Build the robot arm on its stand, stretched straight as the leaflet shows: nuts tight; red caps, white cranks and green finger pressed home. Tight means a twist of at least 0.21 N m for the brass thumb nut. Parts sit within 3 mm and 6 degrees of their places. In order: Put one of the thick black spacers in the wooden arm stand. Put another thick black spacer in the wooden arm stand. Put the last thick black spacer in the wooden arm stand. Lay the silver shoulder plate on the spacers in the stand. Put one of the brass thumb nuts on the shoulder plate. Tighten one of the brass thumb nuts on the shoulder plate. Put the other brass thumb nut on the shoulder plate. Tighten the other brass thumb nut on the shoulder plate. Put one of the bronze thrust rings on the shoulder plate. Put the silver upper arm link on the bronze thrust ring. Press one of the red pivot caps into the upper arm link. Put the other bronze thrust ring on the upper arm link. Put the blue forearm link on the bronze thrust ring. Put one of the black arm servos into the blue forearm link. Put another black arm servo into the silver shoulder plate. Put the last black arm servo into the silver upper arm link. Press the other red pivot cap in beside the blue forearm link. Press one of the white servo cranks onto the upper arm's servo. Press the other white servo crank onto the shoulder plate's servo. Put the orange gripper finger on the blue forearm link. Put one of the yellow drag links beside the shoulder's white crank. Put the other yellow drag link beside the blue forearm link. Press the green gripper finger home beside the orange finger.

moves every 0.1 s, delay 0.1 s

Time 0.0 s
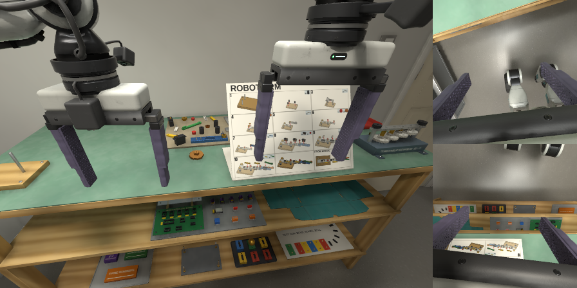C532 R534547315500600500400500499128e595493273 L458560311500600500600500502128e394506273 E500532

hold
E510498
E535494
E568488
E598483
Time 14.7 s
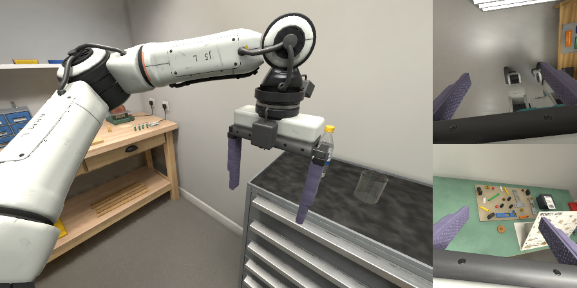C525 R580519170520567428419470450128e594539244 L522563318500600500578500437128e448509330 E540525

R483537467527499522500e525468461
R486534470526496520500e524474459
R496526466521495519500e525485454
R509515459513494516500e527500452
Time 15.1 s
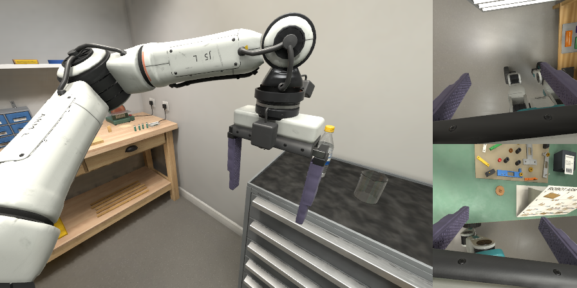C525 R574534155492591460431466436128e605525228 L522563318500600500578500437128e448509330 E540525

R519509453506493513500e525510452
R523508450502493511500e521516454
R523510448501493509500e517518454
R521514448503493507500e513516454
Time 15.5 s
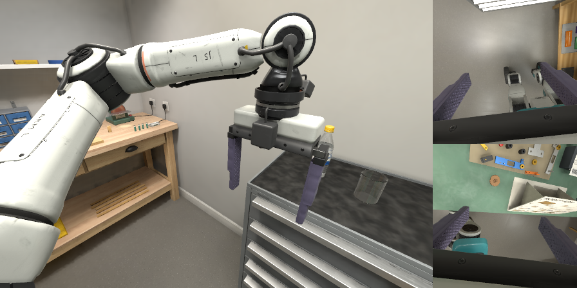C525 R581539135474592470447460425128e616529208 L522563318500600500578500437128e448509330 E540525

R518519449504493506500e509516455
R514523451505492504500e505513456
R511525453506493502500e502513457
R507526455506493501500e499511456
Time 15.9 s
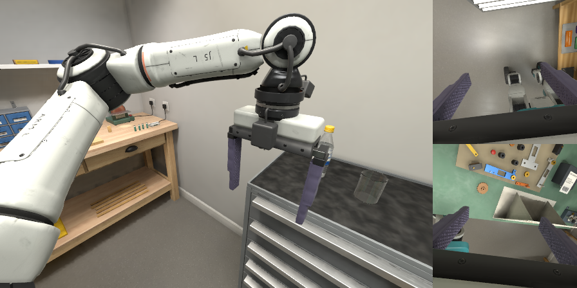C525 R590547114468591472461461417128e621535188 L522563318500600500578500437128e448509330 E540525

R504528457507493499500e496509458
R502528461507494498500e494508460
R500528464507495497500e492508462
R498527466506495496500e491506465
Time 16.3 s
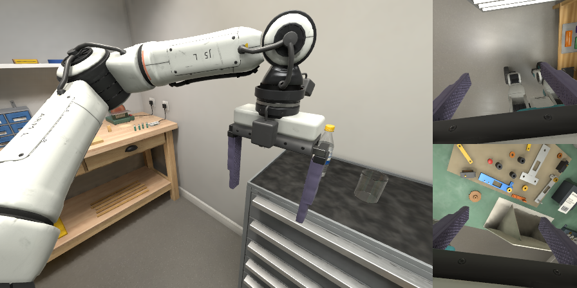C525 R593558095469593480470470409128e620540170 L522563318500600500578500437128e448508330 E540525

R497526469506496495500e490505469
R496523472506496495500e489503471
R496522475505496494500e488504472
R497520478505496493500e488503476
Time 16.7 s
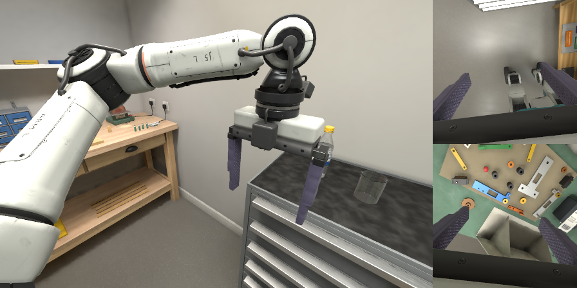C525 R593571082475596488475481405128e615543155 L522564318500600500578500437128e448509330 E540525

R497518480504497494500e488502477
R496515482504497494500e488501479
R496513484503497494500e489501481
R497512486502498494500
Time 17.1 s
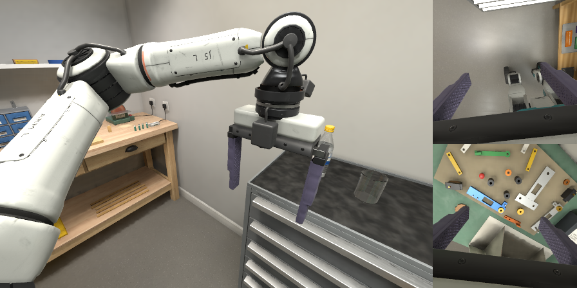C525 R592578073485599494479491403128e610543144 L522563318500600500578500437128e448508330 E540525

R498510488502498494500
R498508490502498494500
R498507491502498495500
R499506492501499496500
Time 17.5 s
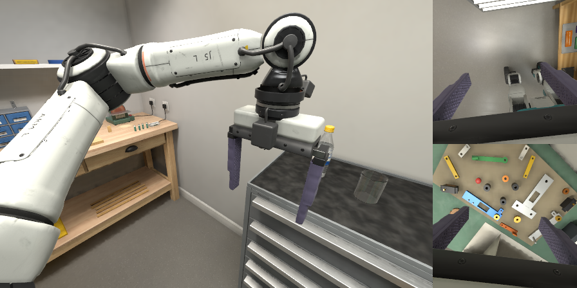C525 R591583067494600498482497402128e605543138 L522563318500600500578500437128e448509330 E540525

R499504494501499497500
R499503495501499497500
R499502496
R500502498500500499500
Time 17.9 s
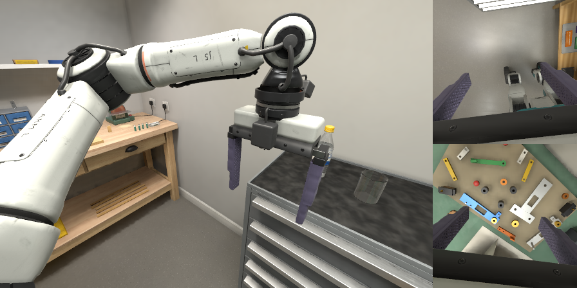C525 R590585064499600500484500401128e602543134 L522563318500600500578500437128e448509330 E540525

R500501499
hold
hold
hold
E494500
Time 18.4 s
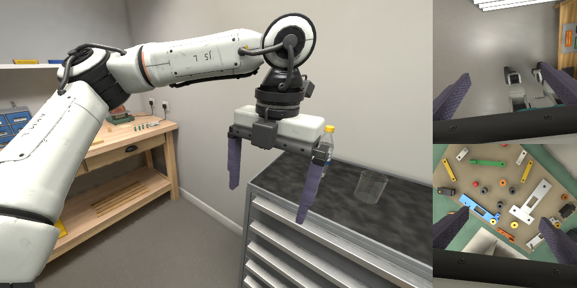C525 R590585064500600500484500401128e602543134 L522563318500600500578500437128e448509330 E540525

E475500
E446500
E414500
E385500
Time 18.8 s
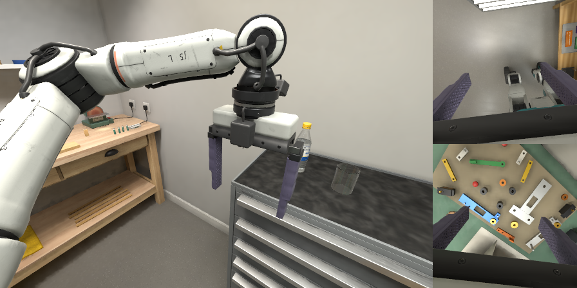C525 R612585077500600500497500400128e614543148 L509563321500600500585500448128e435509322 E532525

E363500
E349500
E345500
E352500
